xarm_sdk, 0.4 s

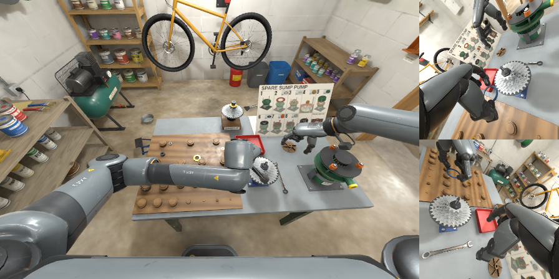R 504 -357 208, 0 -1 -100, 61 80 -1, 50, tips 16 1 124, 28 91 125, 6 44 75, -13 40 66. L 429 -147 193, 6 4 -100, -78 63 -2, 21, tips 17 -20 108, 26 -71 109, 6 -44 66, -13 -42 60. Base. Head 0 50. Camera 127 0 706, 64 0 -77, 0 -100 0
right.set_servo_cartesian([503.8, -357.4, 207.5, -179.5, 0.1, 142.7])
right.set_gripper_position(442)
right.move_thumb(16.4, 1.2, 123.9)
right.move_index(27.6, 91.2, 125.1)
right.move_middle(5.6, 44.0, 74.7)
right.move_ring(-13.1, 40.3, 66.4)
left.set_servo_cartesian([429.3, -146.7, 192.7, -178.6, 3.9, -128.7])
left.set_gripper_position(184)
left.move_thumb(17.2, -20.2, 107.9)
left.move_index(26.2, -71.0, 109.4)
left.move_middle(5.6, -43.9, 66.5)
left.move_ring(-13.4, -41.6, 59.5)
base.move(0.0, 0.0, 0.0)
head.move(-0.1, 50.4)

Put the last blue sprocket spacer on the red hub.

right.set_servo_cartesian([503.7, -357.4, 207.6, -179.5, 0.1, 142.7])
right.set_gripper_position(440)
right.move_thumb(16.6, 1.9, 123.9)
right.move_index(27.5, 91.4, 125.1)
right.move_middle(5.6, 44.0, 74.8)
right.move_ring(-13.2, 40.3, 66.5)
left.set_servo_cartesian([447.3, -225.5, 190.8, -172.6, 0.4, -136.0])
left.set_gripper_position(52)
left.move_thumb(17.2, -25.2, 107.0)
left.move_index(26.2, -65.2, 107.1)
left.move_middle(5.6, -45.1, 64.0)
left.move_ring(-13.4, -42.6, 57.5)
base.move(0.0, 0.1, 0.0)
head.move(-0.2, 50.4)
